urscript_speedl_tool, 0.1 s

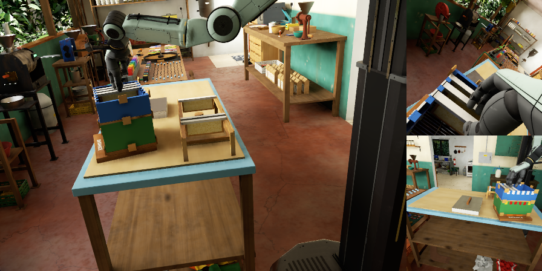R -348 300 1207, -2 100 6, -36 -6 93, 24, tips 20 35 149, 31 78 150, 7 79 150, -14 51 68. Base. Camera 1403, -3 40 91, 100 8 0

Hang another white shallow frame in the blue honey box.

speedl(in_tool([-0.127, -0.048, -0.058, -0.01, -0.02, 0.17]), a=5)
rq_move(195)
set_thumb([0.000, 0.000, 0.000])
set_index([0.000, -0.013, 0.000])
set_middle([0.000, 0.000, 0.000])
set_ring([0.000, -0.006, 0.010])
set_base([0.000, 0.000, 0.00])
